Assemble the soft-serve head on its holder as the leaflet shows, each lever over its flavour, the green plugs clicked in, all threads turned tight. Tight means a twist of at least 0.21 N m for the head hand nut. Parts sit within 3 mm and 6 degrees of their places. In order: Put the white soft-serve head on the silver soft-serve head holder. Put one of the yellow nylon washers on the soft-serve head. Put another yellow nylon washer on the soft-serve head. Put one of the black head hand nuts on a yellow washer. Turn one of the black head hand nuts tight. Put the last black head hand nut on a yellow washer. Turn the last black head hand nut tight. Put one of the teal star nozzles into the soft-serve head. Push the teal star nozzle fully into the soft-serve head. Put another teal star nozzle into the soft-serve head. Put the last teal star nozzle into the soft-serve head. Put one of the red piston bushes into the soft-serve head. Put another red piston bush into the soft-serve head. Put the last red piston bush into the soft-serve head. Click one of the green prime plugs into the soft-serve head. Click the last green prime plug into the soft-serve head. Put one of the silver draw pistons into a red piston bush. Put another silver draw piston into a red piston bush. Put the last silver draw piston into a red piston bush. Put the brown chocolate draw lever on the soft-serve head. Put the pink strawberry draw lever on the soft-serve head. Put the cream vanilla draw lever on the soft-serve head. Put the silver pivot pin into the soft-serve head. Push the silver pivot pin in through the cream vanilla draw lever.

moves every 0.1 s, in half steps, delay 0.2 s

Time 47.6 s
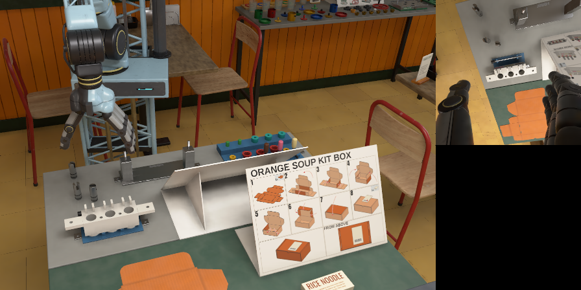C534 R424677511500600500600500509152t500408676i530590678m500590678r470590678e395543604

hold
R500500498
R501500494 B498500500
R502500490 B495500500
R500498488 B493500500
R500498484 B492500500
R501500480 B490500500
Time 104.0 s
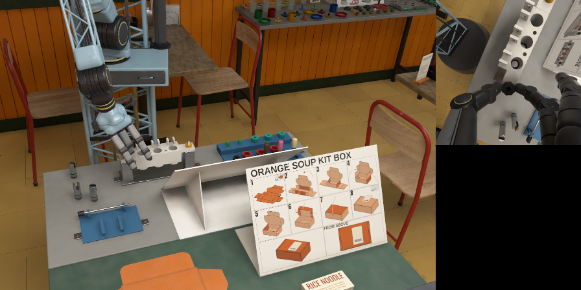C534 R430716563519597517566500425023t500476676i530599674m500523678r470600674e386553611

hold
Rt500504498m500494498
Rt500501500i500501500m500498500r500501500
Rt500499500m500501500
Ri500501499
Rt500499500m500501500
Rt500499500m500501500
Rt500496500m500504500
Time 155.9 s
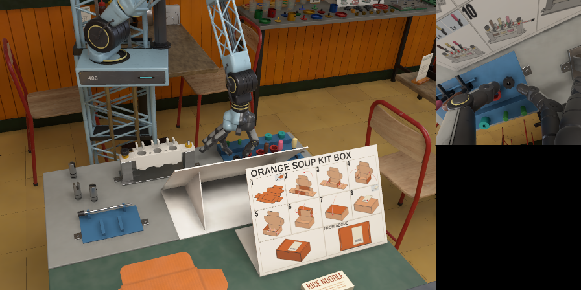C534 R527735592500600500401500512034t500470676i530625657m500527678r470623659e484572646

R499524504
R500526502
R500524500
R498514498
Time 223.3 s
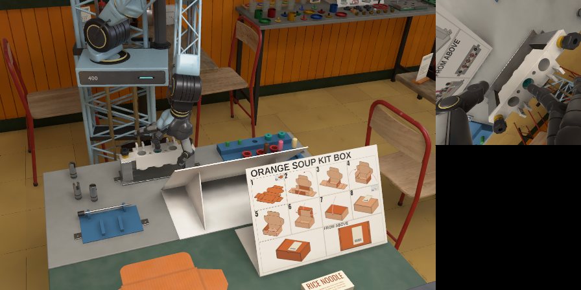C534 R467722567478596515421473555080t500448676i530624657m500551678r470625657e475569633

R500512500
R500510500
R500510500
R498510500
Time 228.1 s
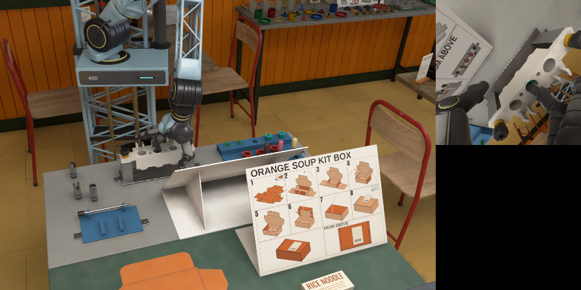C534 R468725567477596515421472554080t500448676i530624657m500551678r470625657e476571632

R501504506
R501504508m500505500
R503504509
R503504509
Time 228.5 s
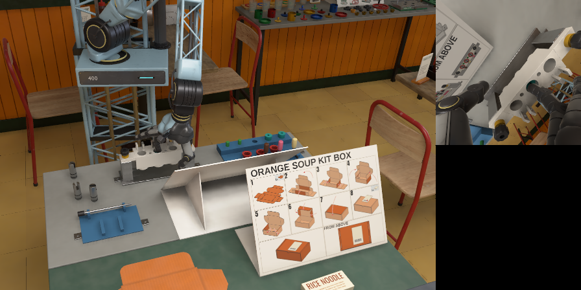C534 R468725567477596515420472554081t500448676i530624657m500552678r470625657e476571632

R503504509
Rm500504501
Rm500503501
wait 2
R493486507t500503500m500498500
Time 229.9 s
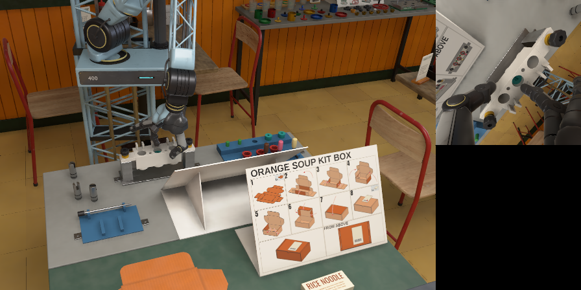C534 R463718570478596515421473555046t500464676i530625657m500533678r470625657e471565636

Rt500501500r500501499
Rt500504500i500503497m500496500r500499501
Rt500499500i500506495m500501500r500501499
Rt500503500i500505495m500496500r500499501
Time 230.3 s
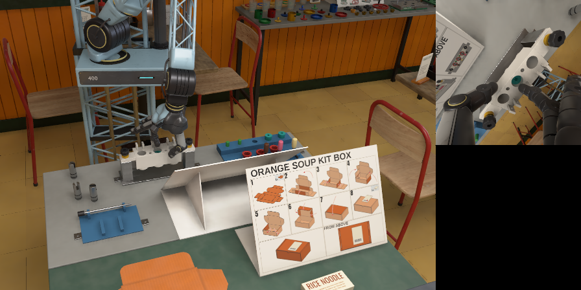C534 R463718570478596515421473555041t500466675i530619662m500531678r470624657e471565636

Rt500500501i500505496m500501501r500502499
R500496500i500503497
R498478502500496500500t500499500
R498460502500492498500m500501500
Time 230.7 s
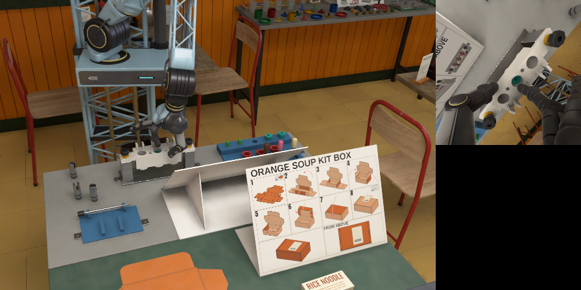C534 R463718570478596515421473555039t500468676i530624658m500529678r470625657e471565636

R497458506501480494500
R495466505501470492500t500499500m500502500r500502498
R495476505501464492500t500498500m500503500
R495482507501464492500
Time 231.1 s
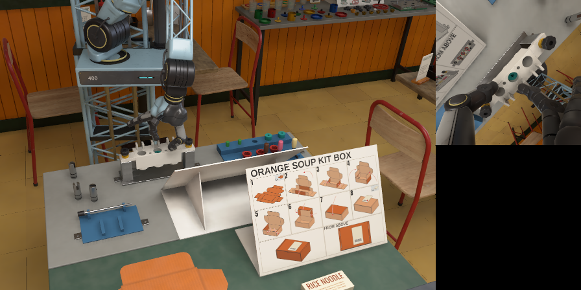C534 R462710571479597513413476543040t500467676i530624657m500531678r470623659e465558640

R495488507499464492500t500498500
R495490507499464492500r500503497
R495492507501464492500
R495494507501464492500
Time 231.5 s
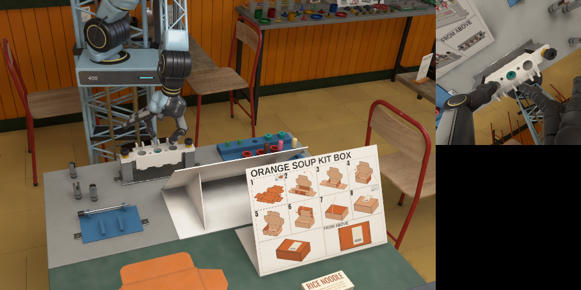C534 R461707572482598508403481517045t500465676i530624657m500533678r470623659e457553642

R495494507499464492500
R493494507497464493500
R493494507497464493500
R495496507499462496500
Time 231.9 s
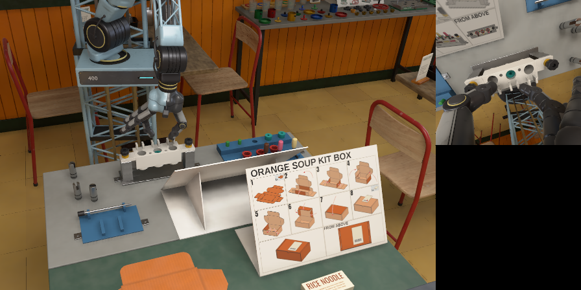C534 R460706573486599503401486490045t500465676i530624657m500533678r470622659e450549643

R495496505499462496500
R495498507499464496500
R493498507497464495500
R495498507497464495500
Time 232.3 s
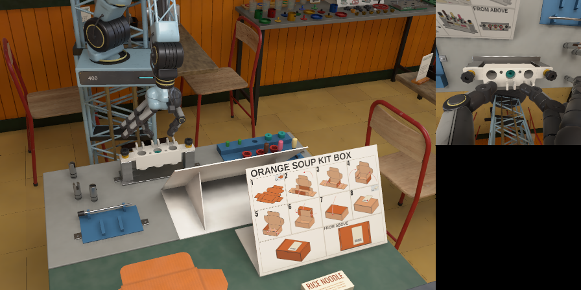C534 R459706575489599499408489463045t500465676i530624657m500533678r470622659e444546644

R495498507496464497500
R495498507496464497500
R495500507496464497500
R495500507496462497500
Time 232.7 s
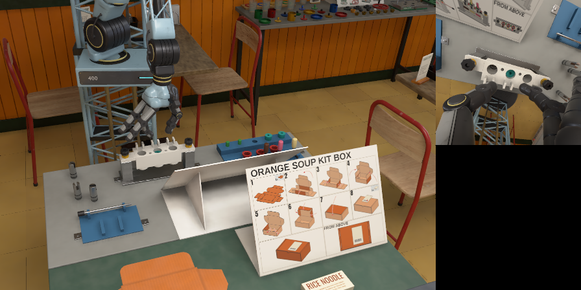C534 R458705576493600494421490439045t500465676i530624657m500533678r470622659e438543646

R495500507496462499500
R493500507494464499500
R493502507494464499500
R495502507494464499500
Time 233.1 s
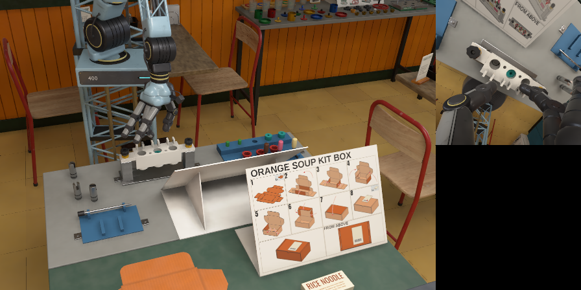C534 R457705578496599489442489420045t500465676i530624657m500533678r470622659e433541646

R495502507494464501500
R495504507494464501500
R495506507494464501500
R493506507494464501500
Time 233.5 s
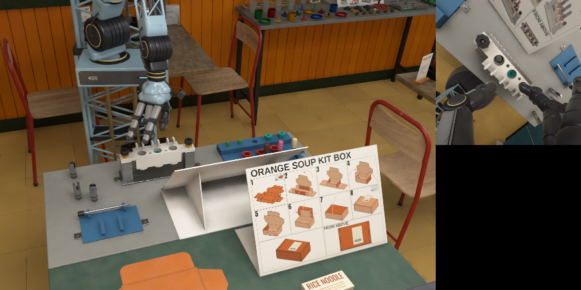C534 R456706579500599484466485407045t500465676i530624657m500533678r470622659e429540647

R495508505494464501500
R495510507493464503500
R495514507491464503500
R495518507491464503500
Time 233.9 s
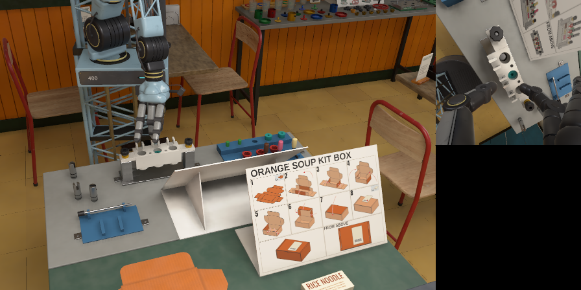C534 R455708580503598480493480402045t500465676i530624657m500533678r470622659e427540647

R493528507491464505500
R493536505493466505500
R497538506495476503500
R497536504496488501500
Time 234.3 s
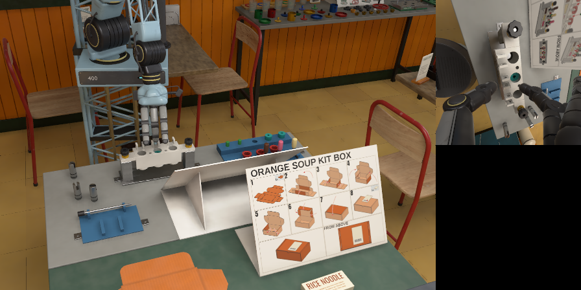C534 R454714582506597475520474405045t500465676i530624657m500533678r470622659e429541643

R500526502498496500500
R500512500
R498504500
hold
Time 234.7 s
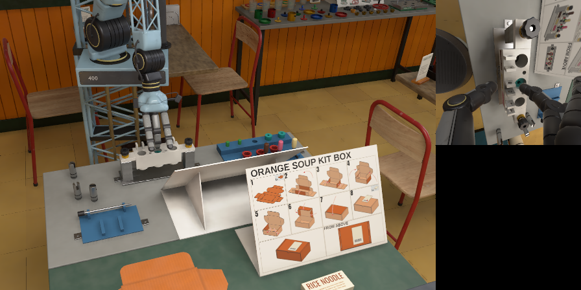C534 R454719582507596474526473407045t500465676i530624657m500533678r470622659e434544639

R500500500
hold
hold
hold
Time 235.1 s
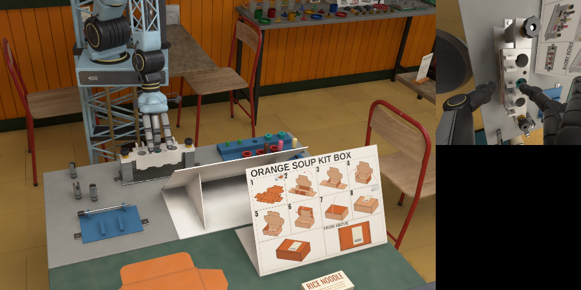C534 R454719582507596474525473407045t500465676i530624657m500533678r470622659e434544639

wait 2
R500500500
R502502498
R503506496
R500508498
R498510500
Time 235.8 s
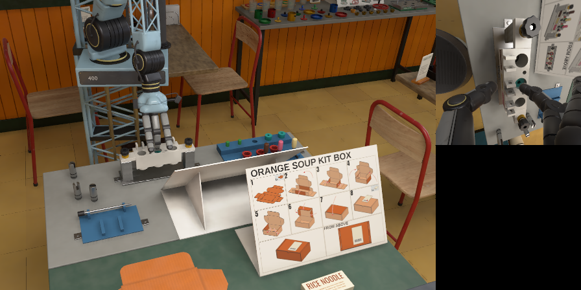C534 R454720582507596474525473407045t500465676i530624657m500533678r470622659e435545638

R498510500
R500512500
R500512500
R500512500
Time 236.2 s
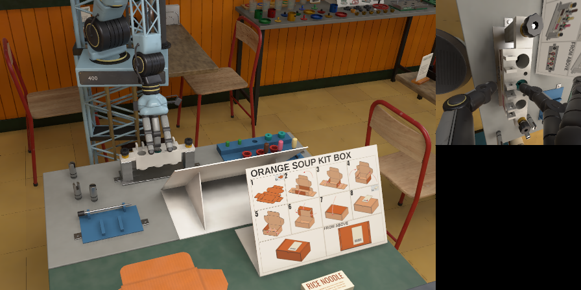C534 R454722581507596474525473407045t500465676i530624657m500533678r470622659e437546636

R500510500
R500510500
R500498502
hold
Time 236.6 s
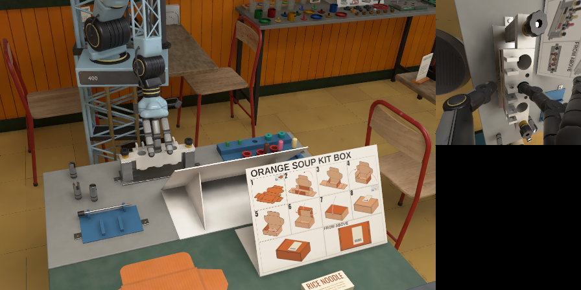C534 R454724581507596474525473407046t500465676i530624657m500534678r470622659e439547635

R500500500
hold
hold
hold
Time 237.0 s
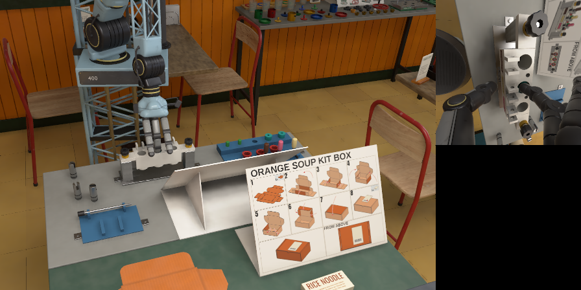C534 R454724582507596474525473407045t500465676i530624657m500533678r470622659e438547635

hold
R500502500
R502502500m500499500
R504502499
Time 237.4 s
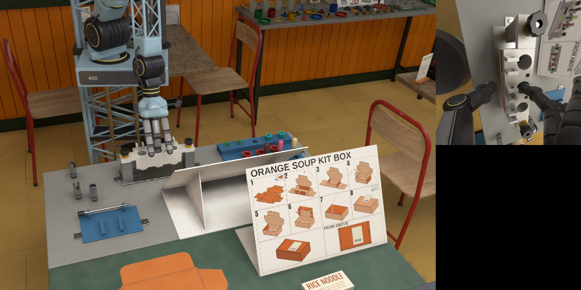C534 R454724582507596474525473407045t500465676i530624657m500533678r470622659e438547635

R504502499
R504502501
R504502501
R506502501
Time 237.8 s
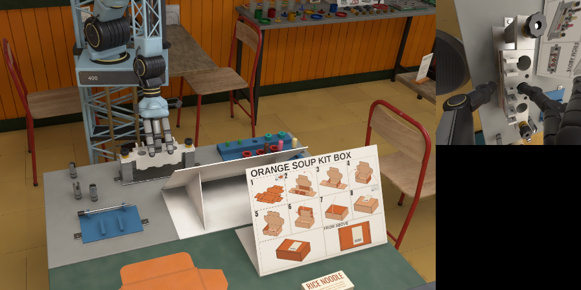C534 R455724581507596474525473407045t500465676i530624657m500533678r470622659e439547635

hold
Rm500501500
hold
hold
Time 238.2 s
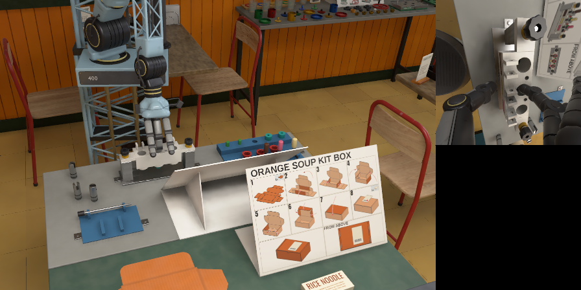C534 R456724582507596474525473407044t500465676i530624657m500532678r470622659e439547635

R495484495m500499500r500502498
R492468489t500503499i500498502m500495499r500501499
R495464481t500506499i500493506m500491498r500498502
R502474476t500508498i500493506m500489497r500494505
R505486479t500500501i500502498m500503501r500504496
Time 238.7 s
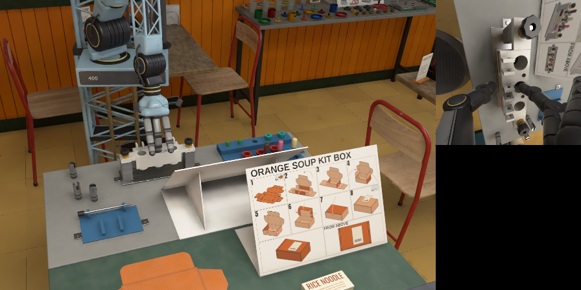C534 R455720580507596474525473407040t500466675i530624658m500529677r470621660e434544637

R504494488
R503496492
Rt500504500
Rt500505499
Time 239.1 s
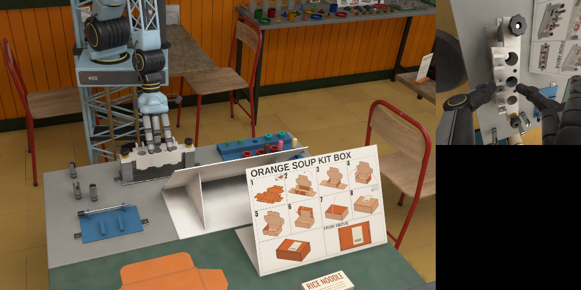C534 R455717577507596474525473407042t500463677i530623658m500529678r470623658e431544637

Rt500507498
hold
Rt500508498
Rt500508498
Rt500509498
R503496496t500510498
R505476497
R510454500500500500500t500504499m500499500
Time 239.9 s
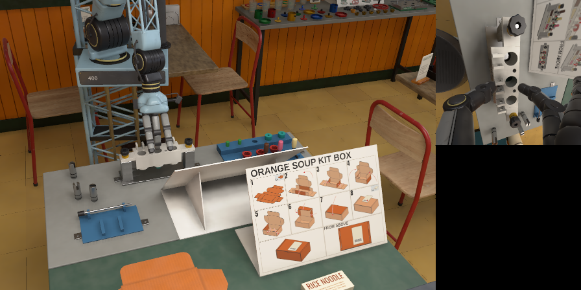C534 R455717577507596474526473407043t500464676i530624657m500530678r470625657e431544637

R539444512500496502500t500504499i500499501m500497499r500499501
R566456528501492506500t500505499i500495504m500492498r500495505e499486548
R589482540503488509500t500505499i500493506m500490498r500493506e526498528
R595504543505486509500t500500501i500502499m500501501r500501499
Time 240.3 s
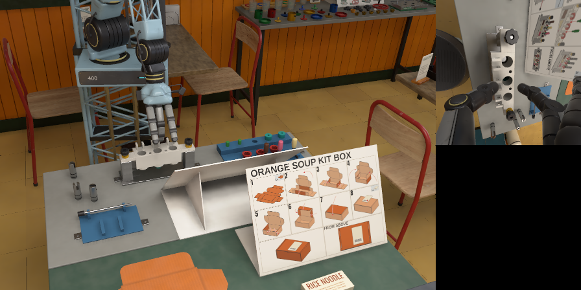C534 R463707580506597475529474408035t500469675i530623658m500527677r470624658e427540647

R600516546505486509500t500499501
R600518546503486509500
R598516546503486509500
R598516546505484507500
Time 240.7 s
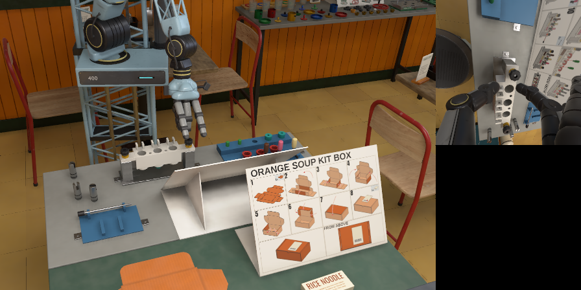C534 R484709589502597477540479411034t500470676i530624657m500527678r470624657e440543649

R598518546505484507500
R598516546505486507500
R598516546505486507500
R598516546505486507500e562532508
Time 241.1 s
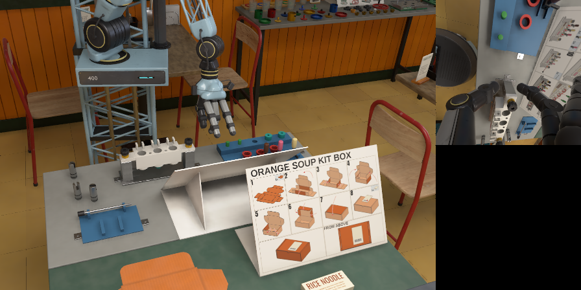C534 R505713600498598480551484415035t500469676i530624657m500528678r470624657e453548650

R598516544505484507500
R600516546505484507500
R598516544505486507500
R598516544505486507500
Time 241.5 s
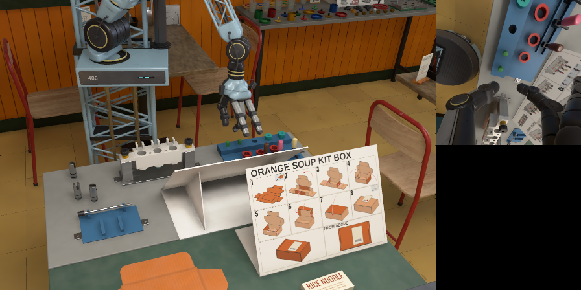C534 R526716610494598483561491421035t500469676i530625657m500528678r470625657e466556651

R600516546505484505500
R598518546505486505500
R593526543505486505500
R583534539503488505500
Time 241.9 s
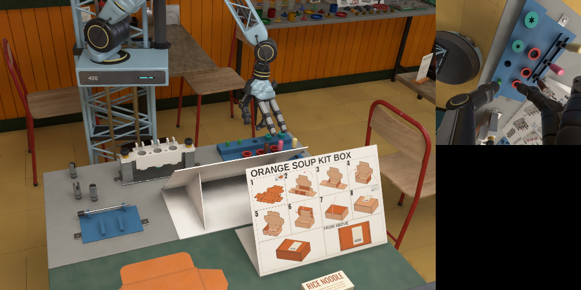C534 R547720619490598486569497428035t500469676i530625657m500528678r470625657e479566651

R551538522502492502500
R521536509
R502524502
R498512500
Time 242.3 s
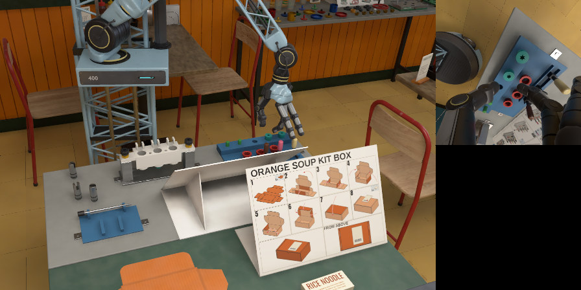C534 R559728625487598487574501432035t500469676i530625657m500528678r470625657e489576651

hold
hold
R500500500
hold
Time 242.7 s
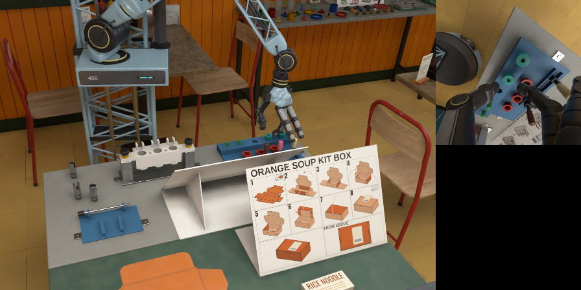C534 R559730625488598487574500432035t500469676i530625657m500528678r470625657e489576651

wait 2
R498514500
R498528500
R498534500
R498530500
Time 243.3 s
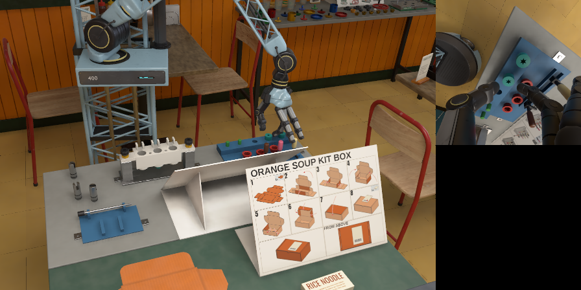C534 R559733625488598487574500432035t500469676i530625657m500528678r470625657e491578650

R498518498
hold
hold
Rt500502500m500500501
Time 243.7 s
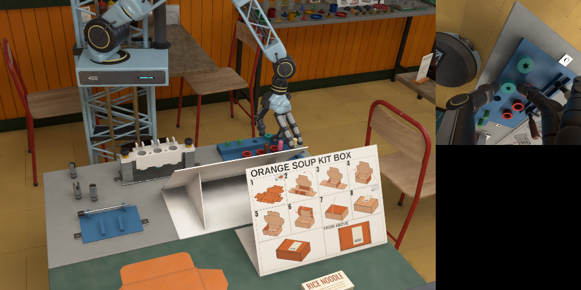C534 R559737625488598487574500432034t500470676i530625657m500527678r470625657e493580650

Rt500505500m500496501
hold
Rt500505500m500495500
R498502502t500505500m500494500
Rt500502500
Rm500497499
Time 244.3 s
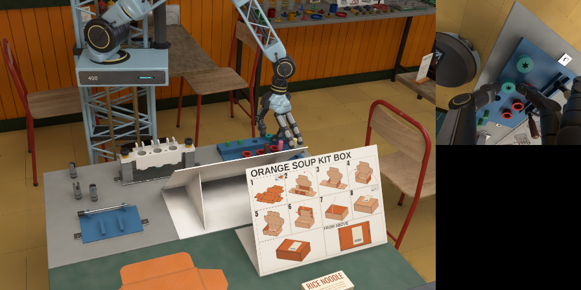C534 R559737625489598487574500432026t500474676i530625657m500524678r470625657e493580650

Rt500504498i500497503m500493497r500496503
Rt500507497i500493506m500488495r500493506
Rt500508497i500493506r500493506
R500498500i500492506r500492506
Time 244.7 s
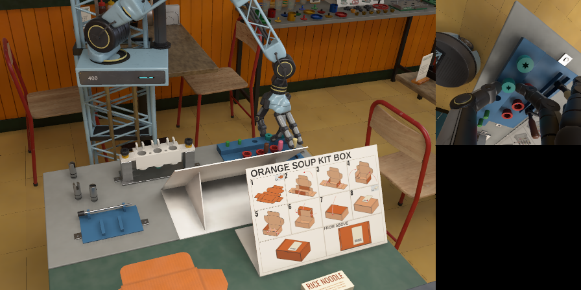C534 R559737625488598487574500432024t500475676i530623658m500523678r470622659e493580650

R500478500i500492506m500489497r500492506
R498450498502498500500i500492506r500492506
R489422494502494500500i500492505r500492505
R478406488502490500500i500492505r500492505
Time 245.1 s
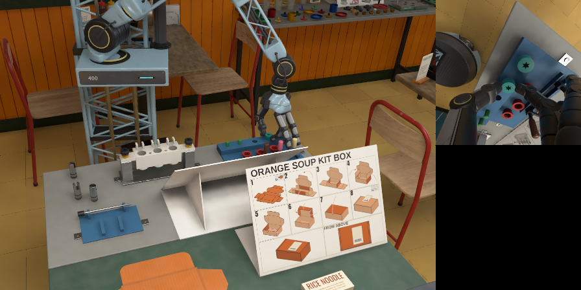C534 R559734625488598487574500432023t500476675i530613666m500522678r470613666e490577650

R460410482502482498500i500493504r500492505
R440426468502472498500i500493504r500492505
R427450462504466499500
R425468462504464499500i500495503r500496502
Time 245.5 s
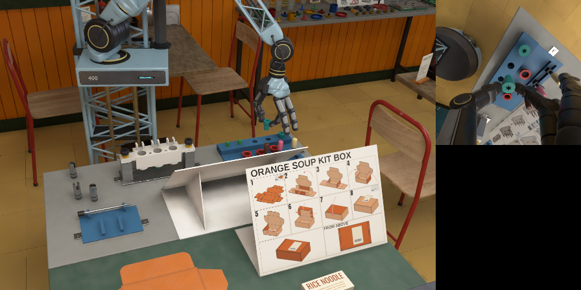C534 R553715622491599487581500441023t500476675i530604672m500522678r470604672e476564648

R423482460504464501500
R423488460502464500500
R425490460502466498500i500499500r500498500
R423490462502466498500
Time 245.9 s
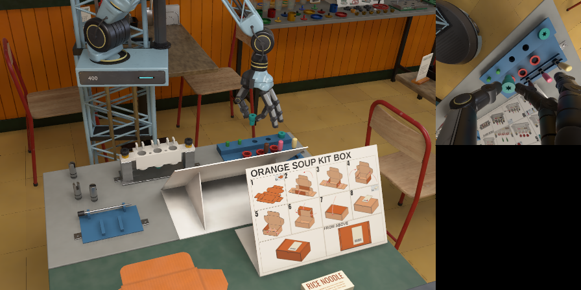C534 R537709613495599488594501465023t500476675i530599675m500522678r470598675e461555643

R423492460502464500500r500497501
R423492460500464500500i500498501
R425490462500464498500
R423490462500464498500
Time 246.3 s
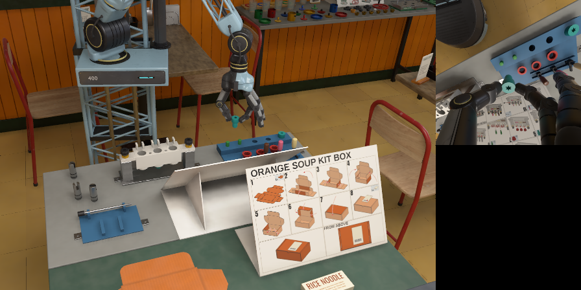C534 R521707605499599488600500491023t500476675i530598675m500522678r470596676e448549638

R423490460500466500500
R423492460500466500500
R423490460500464498500
R423490462498464498500e445484502
